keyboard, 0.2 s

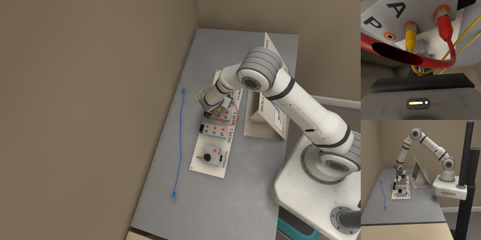R 48 1021 600, 38 75 54, -81 0 58, 12. Base. Camera 1940, -17 89 42, 98 19 0

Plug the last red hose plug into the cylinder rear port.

> s1 z12
